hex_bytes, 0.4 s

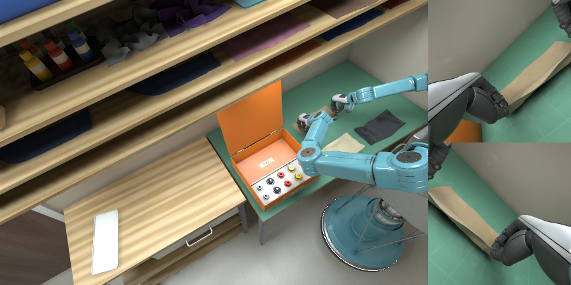R 505 1128 889, 0 100 0, -51 0 86, 0, tips 15 35 124, 20 48 124, 4 45 125. L 316 1127 786, 0 100 1, 48 0 -88, 0, tips 14 -34 124, 21 -47 124, 4 -46 124. Base. Camera 1178, -13 83 55, 99 16 0

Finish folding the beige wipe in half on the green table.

807712808800800800FFF8008008008008008008008008008058F480E7E97FC800FFF800800800800800800800800800800800800
